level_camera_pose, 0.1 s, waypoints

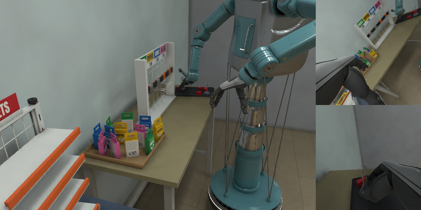R 153 649 1804, -55 70 45, 62 -1 79, 11, tips 15 27 124, 16 63 125, 6 44 66. L 251 418 901, 0 100 0, 81 0 -58, 96, tips 15 12 123, 21 -106 124, 4 -106 125. Base. Camera 703, -1 40 91, 100 4 0
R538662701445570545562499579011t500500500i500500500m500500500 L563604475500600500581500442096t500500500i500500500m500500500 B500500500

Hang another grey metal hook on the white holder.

R539652700443569545567508574000t501506499i501494499m500501498
